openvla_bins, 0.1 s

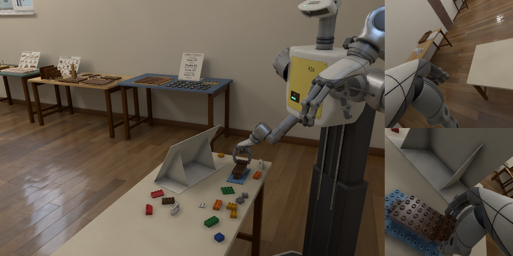R 293 196 1915, 2 94 34, -92 -12 38, 58, tips 12 13 134, 26 87 135, 7 87 135, -11 47 60. L 323 -29 786, 2 94 35, 95 -12 29, 104, tips 9 10 133, 25 -112 135, 6 -113 135, -11 -113 131. Base. Camera 917, -2 -94 -34

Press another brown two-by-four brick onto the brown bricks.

128 130 129 128 128 128 106 128 128 128 128 128 128 128 128 128 128 128 128 128 128 128 128 128 128 255 128 128 128 128 128 128 128 128 128 128 128 128 128 128 128
